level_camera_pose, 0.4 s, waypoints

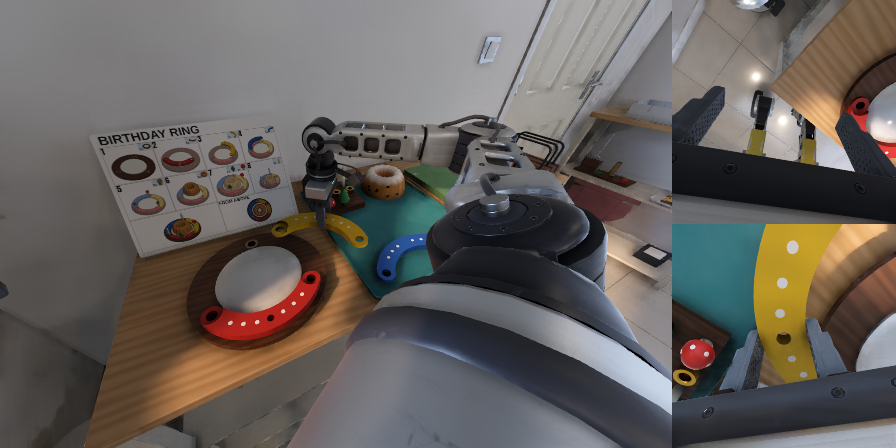R -31 363 459, 0 100 1, -23 1 -97, 42. L -399 203 88, 0 100 0, 58 0 81, 110. Base. Head -54 40. Camera 437, 0 64 77, 100 0 0
R492591365500600501477501403042 L400551272500600500558500581110 B500500500 E500500

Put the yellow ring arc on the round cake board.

R476592354500600500448500415032
